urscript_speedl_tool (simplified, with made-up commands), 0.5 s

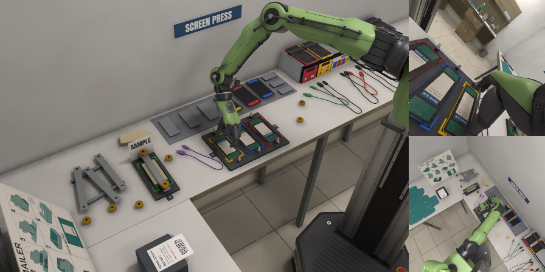R 77 1061 1082, -21 97 -13, 48 -1 -88, 87, tips 15 -4 124, 24 96 126, 6 98 125, -10 40 66. Base. Camera 1128, 0 70 71, 100 1 0

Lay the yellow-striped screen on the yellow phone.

speedl(in_tool([0.053, -0.105, 0.004, 0.09, 0.15, 0.58]), a=5)
rq_move(70)
set_thumb([0.000, 0.001, 0.001])
set_index([0.000, -0.004, 0.000])
set_middle([0.000, -0.010, 0.000])
set_ring([0.000, 0.000, 0.000])
set_base([0.000, 0.000, 0.000])
